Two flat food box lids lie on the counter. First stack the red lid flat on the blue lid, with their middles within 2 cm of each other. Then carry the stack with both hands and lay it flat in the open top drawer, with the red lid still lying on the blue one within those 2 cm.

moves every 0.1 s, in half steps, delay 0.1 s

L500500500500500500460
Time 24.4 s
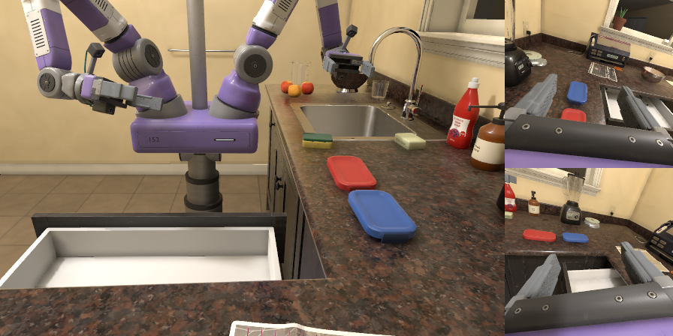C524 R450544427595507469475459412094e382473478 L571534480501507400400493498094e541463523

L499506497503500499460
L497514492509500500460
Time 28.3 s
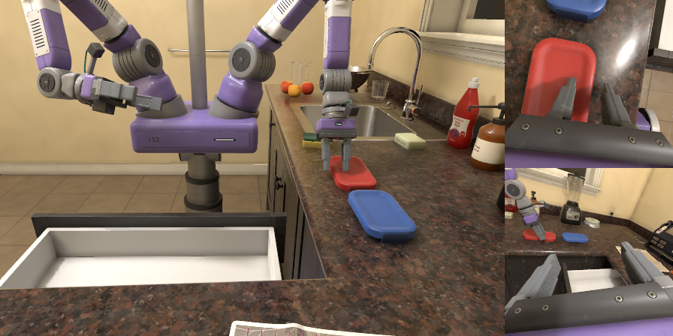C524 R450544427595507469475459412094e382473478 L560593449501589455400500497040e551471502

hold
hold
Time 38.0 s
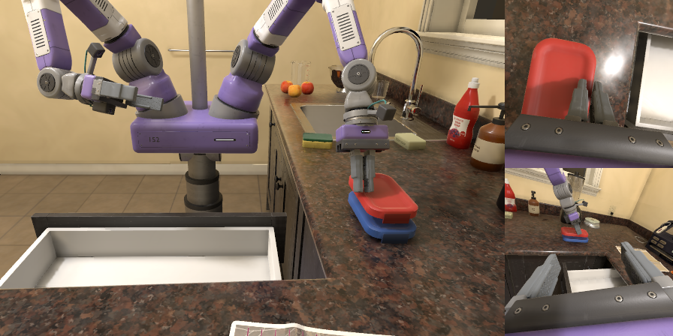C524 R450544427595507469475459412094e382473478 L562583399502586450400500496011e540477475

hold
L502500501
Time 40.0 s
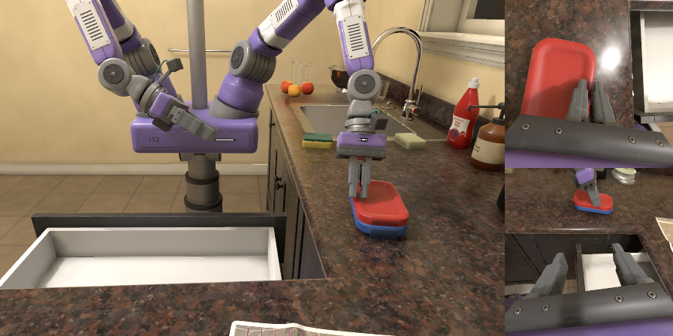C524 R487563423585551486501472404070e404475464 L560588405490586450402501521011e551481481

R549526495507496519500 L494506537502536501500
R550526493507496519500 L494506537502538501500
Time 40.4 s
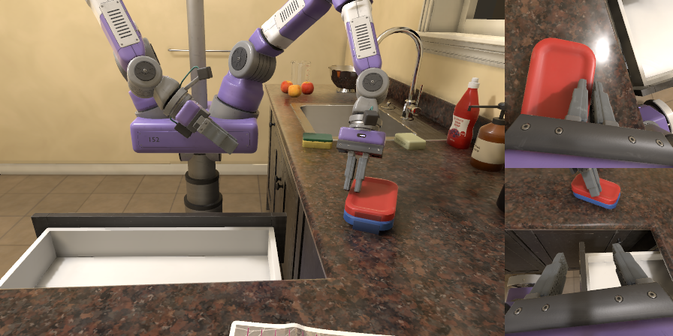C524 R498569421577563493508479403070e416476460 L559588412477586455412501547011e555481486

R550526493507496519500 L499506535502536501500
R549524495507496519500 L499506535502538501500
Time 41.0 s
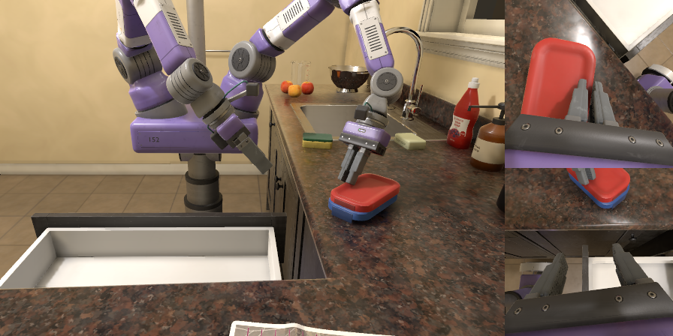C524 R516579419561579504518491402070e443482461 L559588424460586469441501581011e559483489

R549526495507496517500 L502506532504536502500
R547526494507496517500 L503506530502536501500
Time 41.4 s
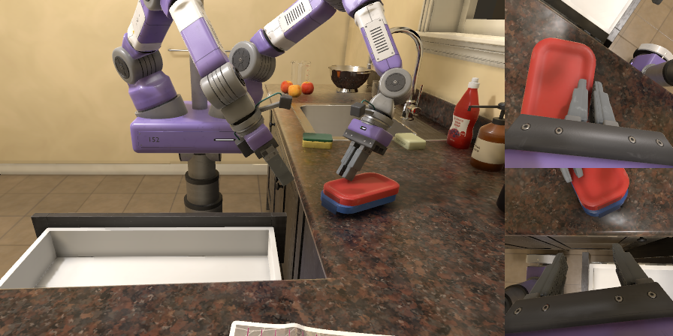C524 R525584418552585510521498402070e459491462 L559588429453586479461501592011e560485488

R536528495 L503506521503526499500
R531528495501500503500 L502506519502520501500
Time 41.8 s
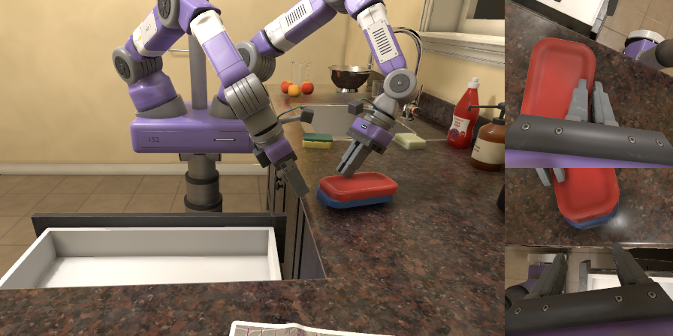C524 R533590417549587511522500402070e465499462 L560588433451586487476501597011e561486488

R517516497 L502502505
R510510498 L501498503501502498514
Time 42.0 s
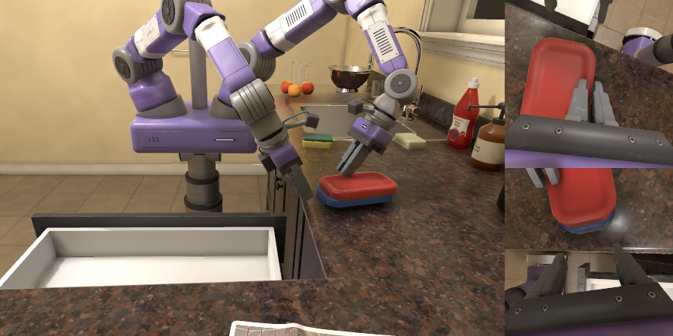C524 R534592417549587511522500402070e467502461 L560588433451586488477500597011e561486488

hold
hold
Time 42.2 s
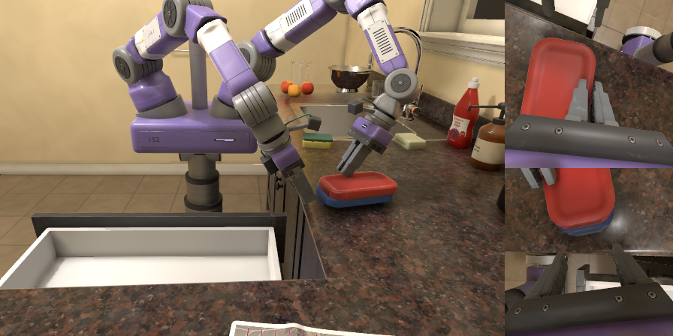C524 R535592417549587511522500402070e467502461 L560588434451586488477500597015e561486488

hold
hold
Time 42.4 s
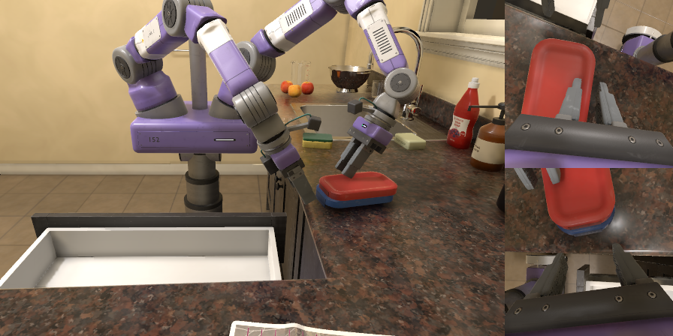C524 R534592417549586511522500402070e467502461 L560588434451586488477500597025e561486488

hold
L502494501
L504486500
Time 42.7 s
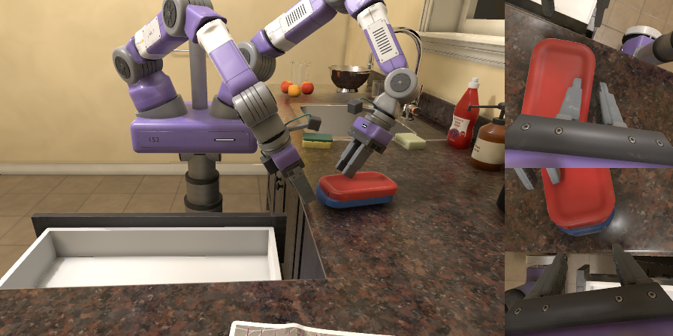C524 R534592417549586511522500402070e467502461 L560587434451586488477500597025e560486488

L514480498
L526480497500502500540
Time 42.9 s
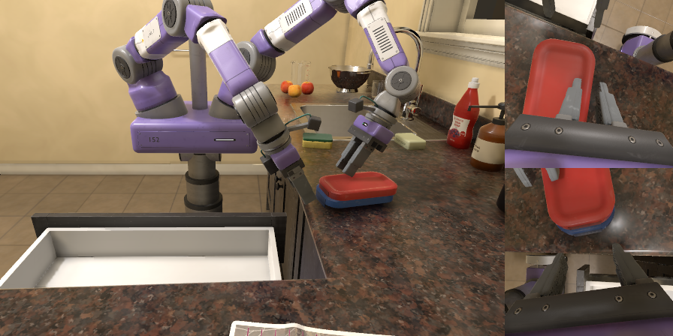C524 R534592417549586511522500402070e467502461 L561585434451587488477500597025e560485488

R502502501 L544482492501504498540
R506504501500502500500 L557488487502506496540
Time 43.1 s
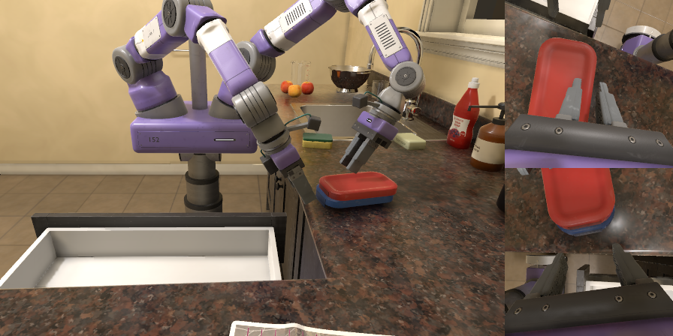C524 R534592417549586511522500402070e467502461 L564583433451587489478500598025e561486488

R512508503500504500500 L566496483502506496540
R514512507500506500500 L573502482500506496527
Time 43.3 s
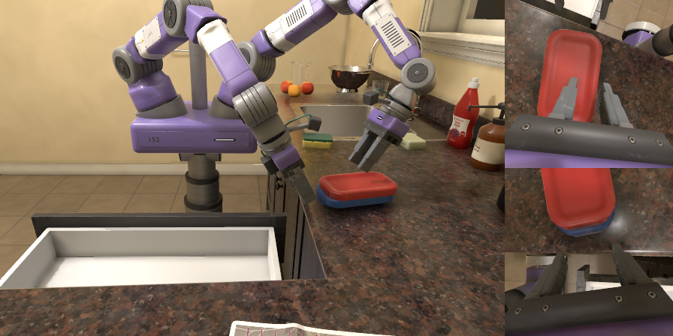C524 R535593417549586511521500402070e468503461 L571582431452587491481500598050e563490486

R518514509500508500500 L575506482501506494500
R520516509500508500500 L569510484501506494500
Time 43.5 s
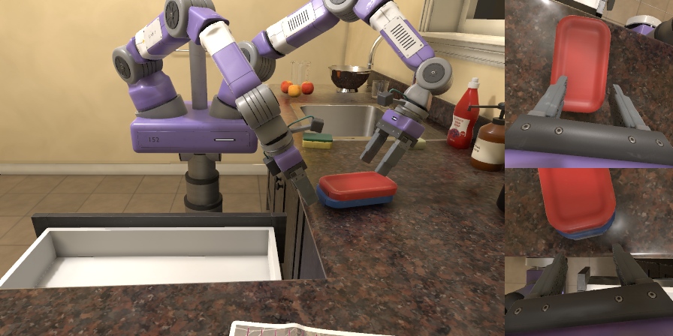C524 R537594418549586509518500402070e469503462 L580582429454588492483500599070e565495483

R516514508500508500500 L553520485500506496500
R513510506500506500500 L538532489502504496500
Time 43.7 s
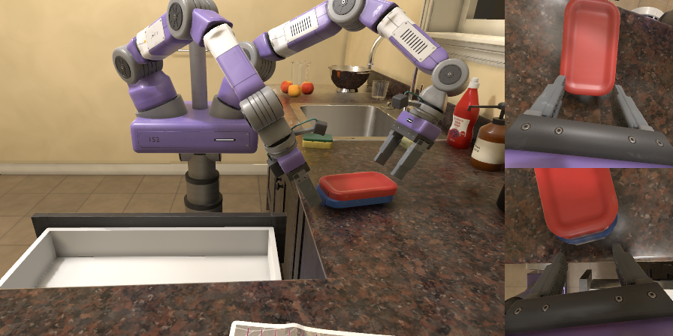C524 R539596419550586508515500401070e470504463 L587584428455589493486500599070e567501480

R509506504 L520542494
R505504503500502500500 L508548497
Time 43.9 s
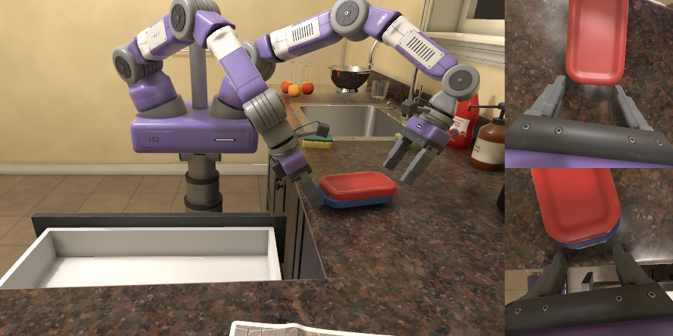C524 R541597419550587507513500401070e471505463 L590588427456590495487500599070e568506478

L501544498
L496534498
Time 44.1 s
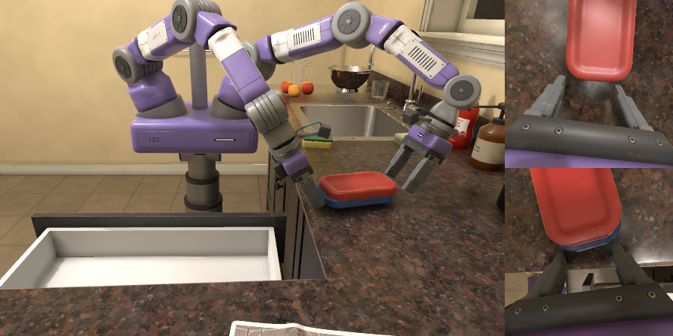C524 R541597420550587506513500401070e471505464 L591593426456590495487499599070e569509477

L496522498
L498514499
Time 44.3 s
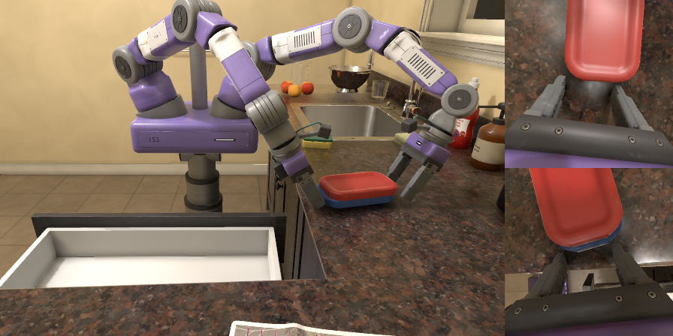C524 R541597420550587506512500401070e471505464 L590596426456590495487500599070e569510477

hold
hold
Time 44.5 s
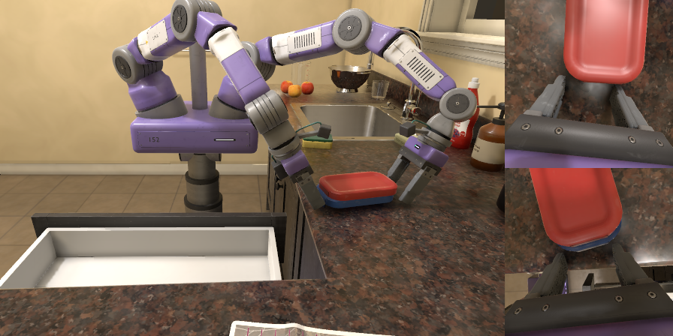C524 R541597420550586506512500401070e471505464 L590598426456590495487500599070e569511477

hold
R502500501 L497500501
R506500501 L494500499
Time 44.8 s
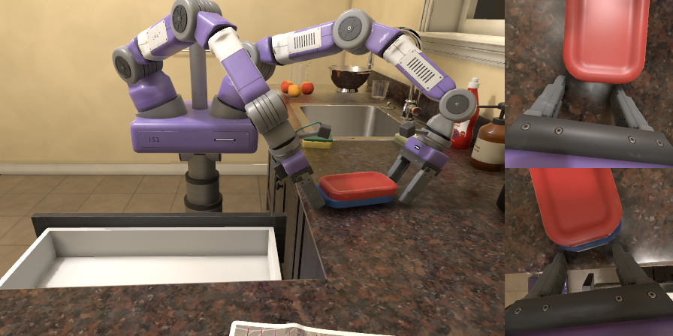C524 R541597420550586506512500401070e471505464 L590598426457590495487500599070e569510477

R511500501500498500500 L489500499
R513500500 L485500499
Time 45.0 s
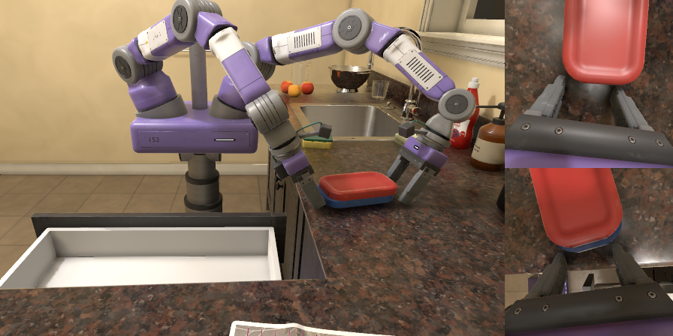C524 R542597420550587507513500401070e472506464 L589598426457590494487500599070e569509477

R517500501 L481500498500498500500
R519500502 L481500498e500488509
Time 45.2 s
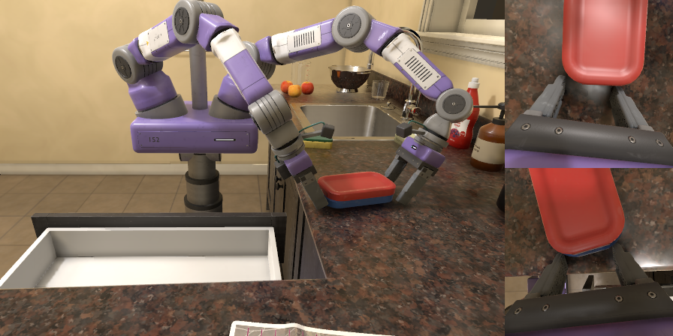C524 R543597420550587507513500401070e473507464 L588598426457590495487500599070e568508477

R523500507500498500500 L478498494e497488505
R528500511 L474498490e494488499
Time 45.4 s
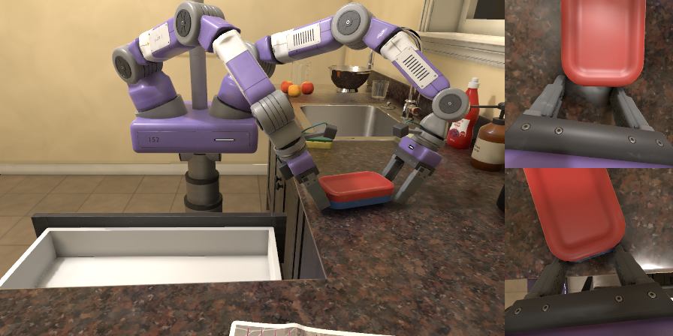C524 R544597419549587506512500401071e474508464 L587598427458591495486499599071e568507478

R529498514 L470500488
R530496516 L467498486
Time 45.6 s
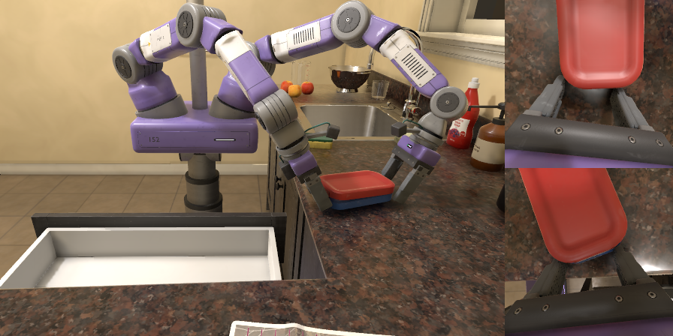C524 R545597418548588506513499401072e474509465 L587597427459591495487499599071e568506478

R530488516 L467490485
R532478517 L466482484
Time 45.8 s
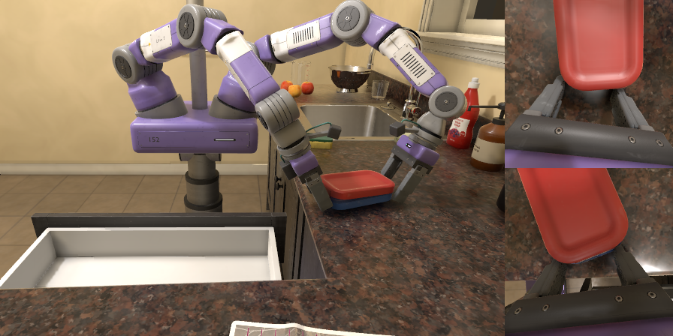C524 R545597418547588506514499401073e475509465 L587596427460591496488499599071e567505478

R532468517 L467476485
R531464519 L467474485
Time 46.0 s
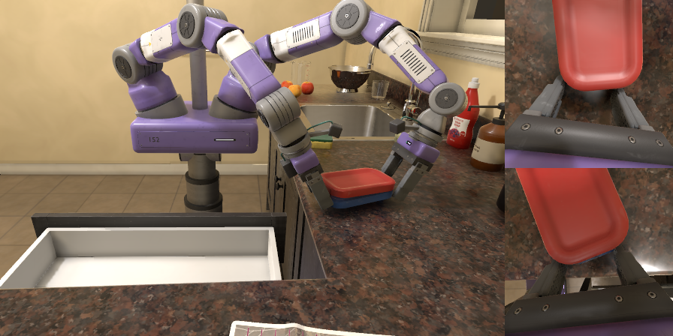C524 R545595418547588506514499401073e474508465 L587594427460592496489499599071e567503479

R532470517 L468480483
R532478517 L468488483
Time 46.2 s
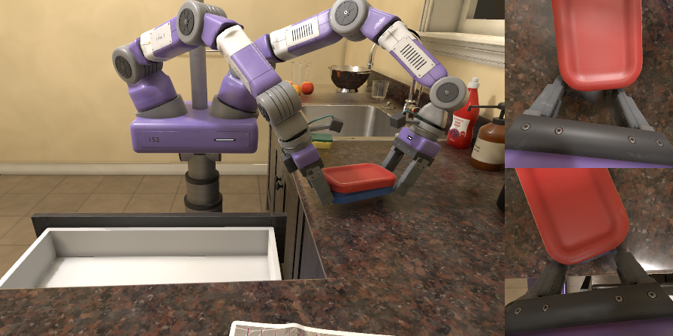C524 R545592418546588506514499401073e474506466 L586591427460592496489499599071e566501479

R532486517 L468494483
hold
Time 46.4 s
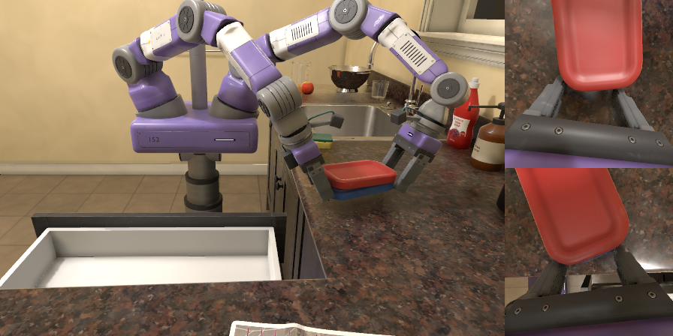C524 R545591418546588506514499401073e474506466 L587590427460592496489499599071e566501479

hold
hold
R532496517 L468506483
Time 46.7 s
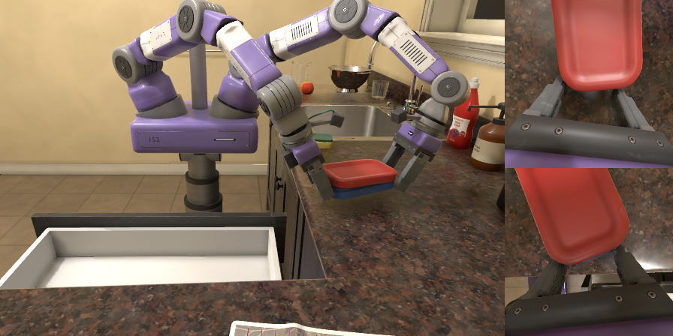C524 R545591418546588506514499401073e474506466 L586590427460592496489499599071e566501479

R532502517 L468510483
R531510519 L468518483
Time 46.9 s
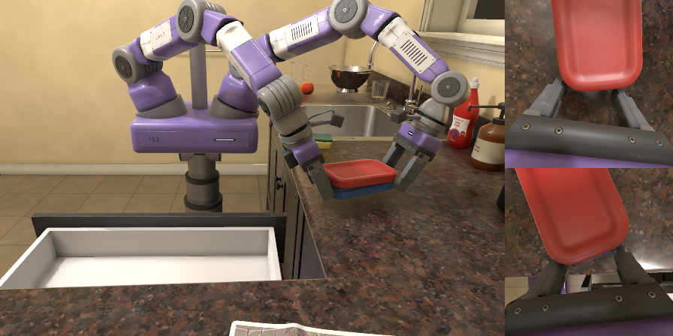C524 R545591418546588506514499401073e474506466 L586591427460592496489499599071e566501479

R531516519 L468526483
R529518518 L468528483
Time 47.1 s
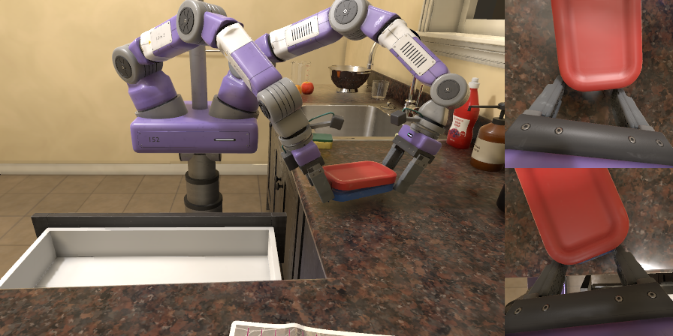C524 R545593418546588506514499401073e474508465 L586592427460592496489499599071e567503479

R528516516502500492507 L470526484
R524510514 L476520486
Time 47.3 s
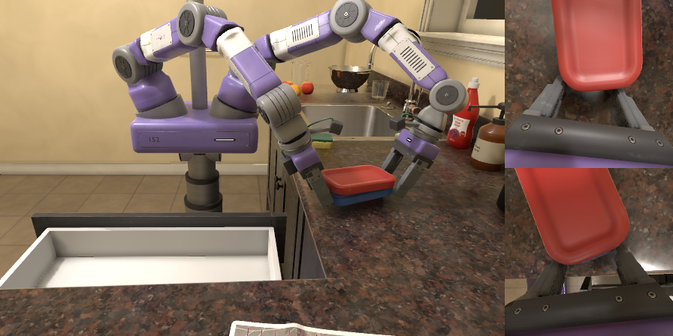C524 R545596418546588506514499401073e475509465 L586596427460592497489499599071e567504478

R521506512 L481514489496492509509
R514500509503500493500 L487508494
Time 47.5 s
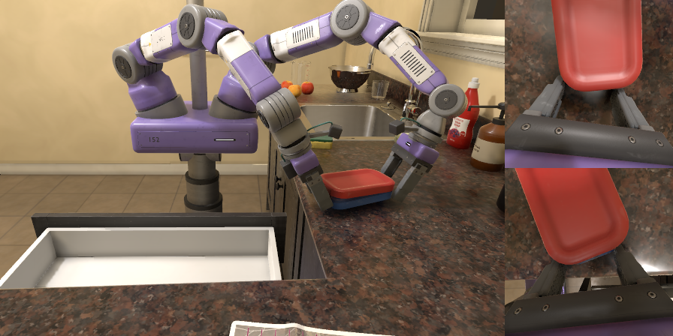C524 R545597418547588506514499401076e475509465 L586597427459591496489499599071e568506478

R502500505 L497502496497492505500
R494500499503492493500 L504500500497490505500
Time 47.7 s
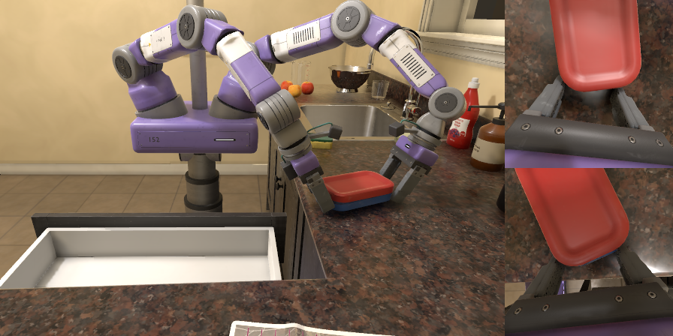C524 R545597418548587506513499401080e474509464 L586598428458590495488500599071e568506478

R488500492502488490500 L508500506497486505500
R487500485502484490500 L507500512499482506500
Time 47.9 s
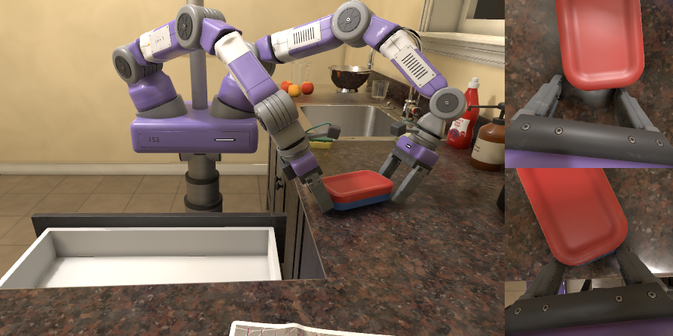C524 R544597418550586508516500401080e472510462 L587598428456590493484500599080e569506480

R489498486502480490490 L504498515499480506490
R490500489502480490500 L502500514497480505500
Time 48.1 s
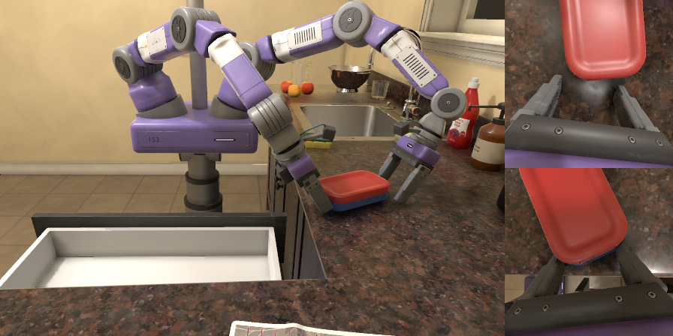C524 R543597416553584512523500403080e469512458 L587597429455588489477500597080e570505482

R490498489502482490500 L501500512497480505500
R493500492503486493500 L501498507500486504500
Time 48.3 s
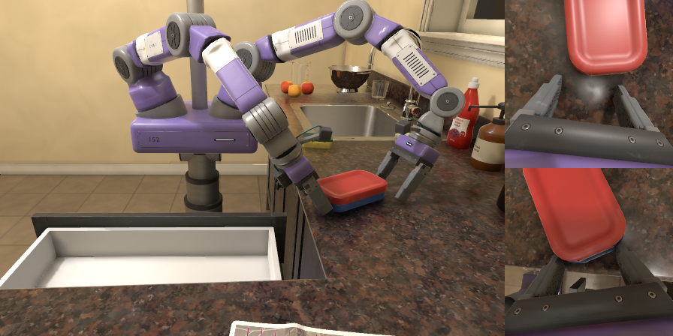C524 R542597415555582517530500405070e467515456 L587597431454587485470500595072e570504484

R495500496503492495500 L502500505501492503500
R499500497501496498500
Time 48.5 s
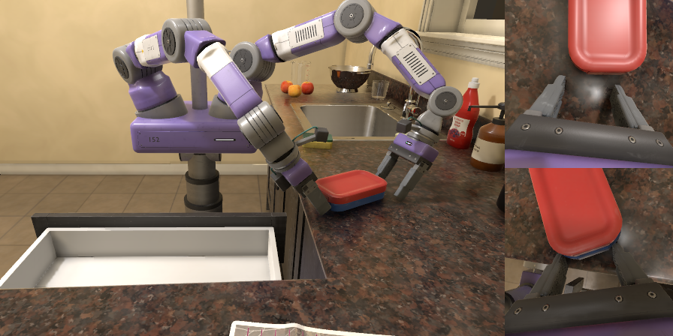C524 R541597414556580521535500406070e466517454 L587597431453587483465500594070e571504485

R500500500
hold
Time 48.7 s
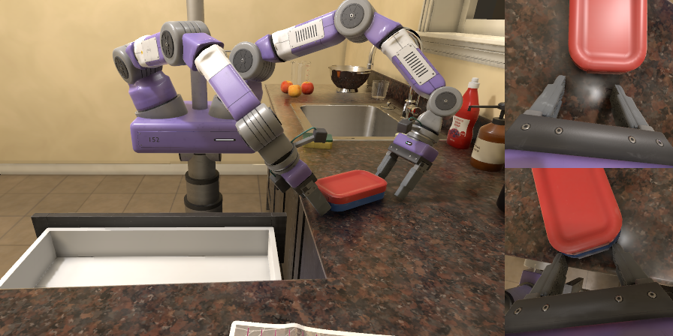C524 R541597414556580521536500407070e466517454 L588597432453587482464500593070e571504485

hold
R501500498500498500500 L497500501500498500500
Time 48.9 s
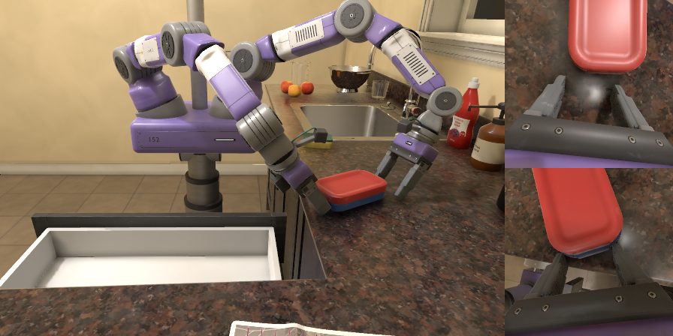C524 R541597414556580521536500407070e466517454 L588597432453587482464500593070e571504485

R499500497500496500500 L494500504500494500500
R498500495500492500500 L489498508500490500500
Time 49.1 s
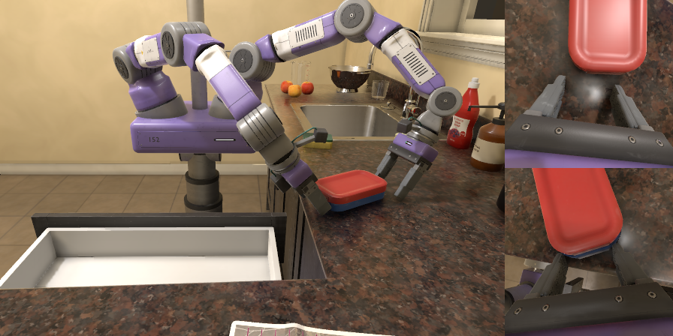C524 R541597414556580522537500407070e466518454 L587597432453587482463500593070e571503485

R499500493500488500500 L486498511500488500500
R497500492500486500500 L486500511500488500500
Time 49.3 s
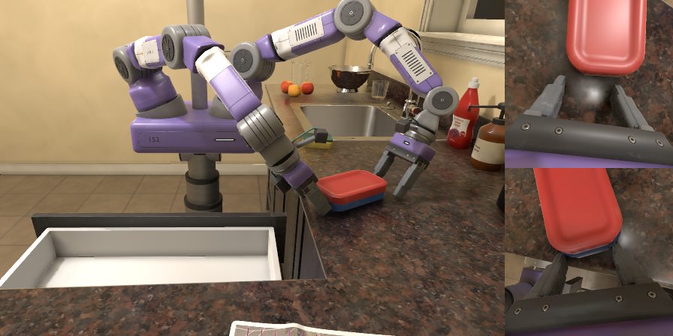C524 R541597413555580525541500409070e466521453 L585597433454587479458500591070e570500487

R497500492500488500500 L487500509500488500500
R498500495500492500500 L489500508500490500500
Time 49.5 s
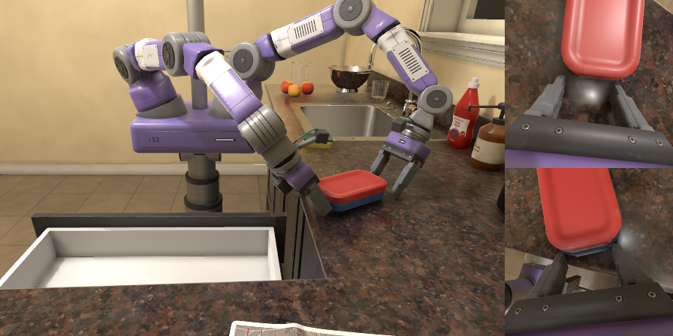C524 R541597412553580527546500411070e466526452 L584597434455587477454500589070e569498488

R499500497500494500500 L493500506500494500500
hold
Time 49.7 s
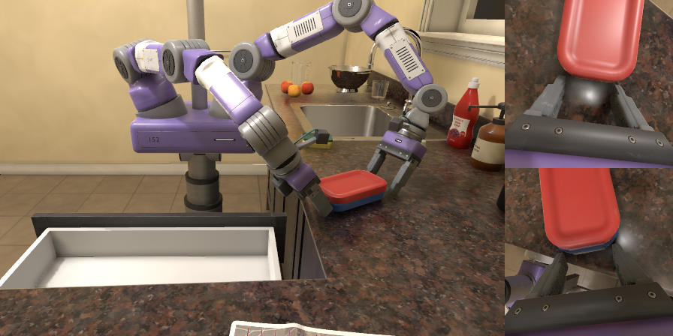C524 R541597412553580529548500412070e466528452 L583597435456587476452500588070e569497489

L498500499
hold
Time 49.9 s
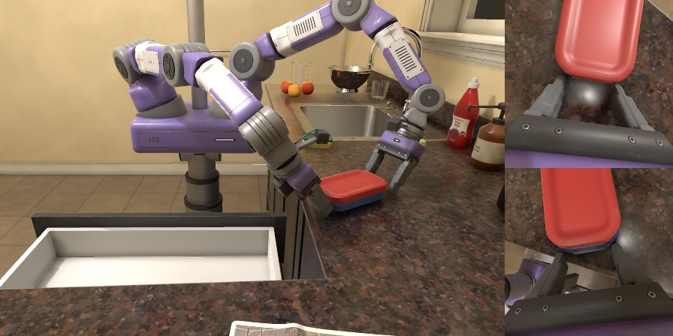C524 R541597412552580529548500412070e466528452 L583597435456587476451500587070e569497489

hold
R502500501 L498500499
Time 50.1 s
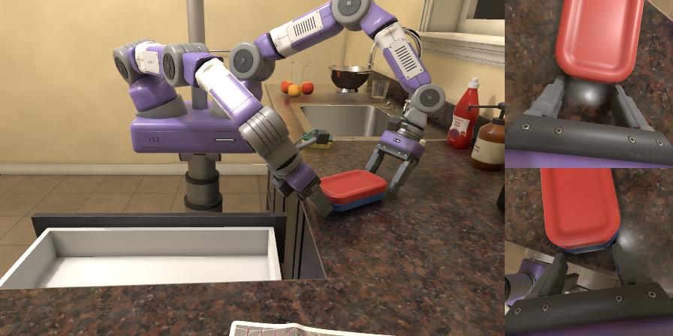C524 R541597412553580529548500412070e466528452 L583597435456587476452500588070e569497489

R504500502 L496500498
R505500503 L491500496
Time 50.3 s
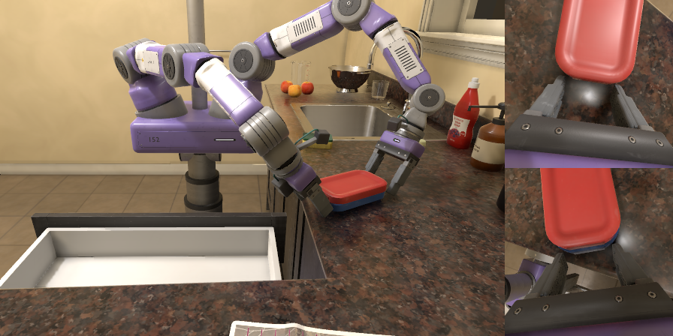C524 R541597412553580529548500412070e467529452 L582597435456587476452500588070e569497489

R509500504 L487500494
R513500506 L486500491
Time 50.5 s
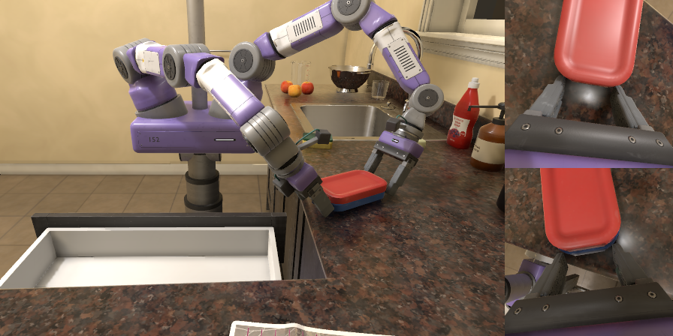C524 R542597412553580529548500412070e467529452 L581597434456587476452500588070e569496488

R514500509 L485500490
R515500510 L483500490
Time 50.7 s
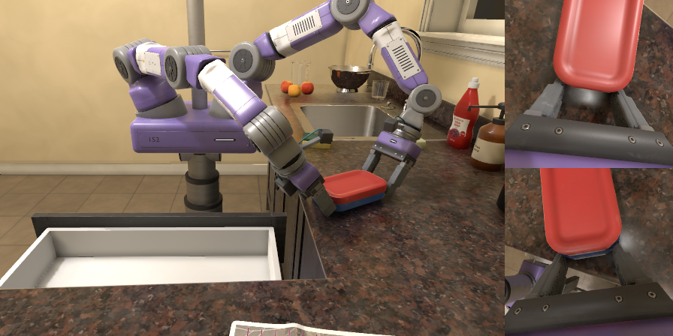C524 R543597413552580529548500412070e468530453 L579597433456587476451500587071e568496488

R516500508 L485498490
R516498508 L482498491499500502497
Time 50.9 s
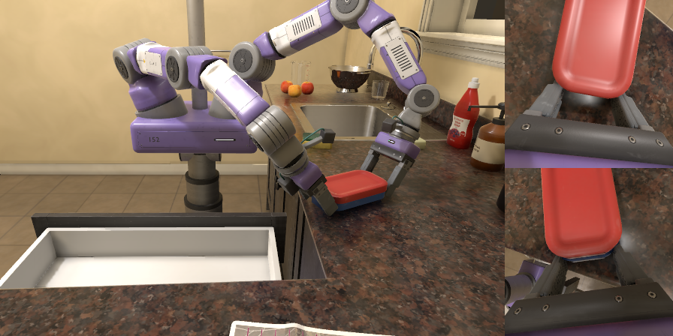C524 R544597413552581529548500412071e468531453 L579597433457587476451500587071e568495488

R519496511 L478496490499502502508
R519488511 L477490492
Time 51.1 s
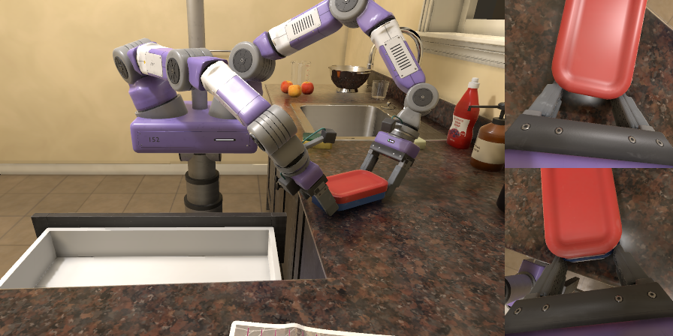C524 R544597413551581529548500412071e468531453 L579597432459588476450500587072e567494488

R519478511 L476482491
R517470510 L476474491
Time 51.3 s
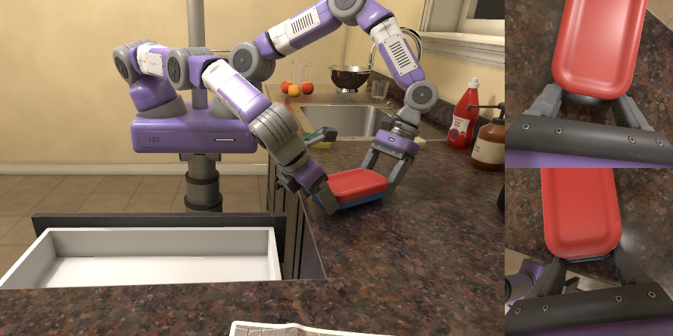C524 R544594413551581529549500413071e469530454 L579594433459588476450501587071e566493488

R520470509 L476472491
R520476509 L477478489
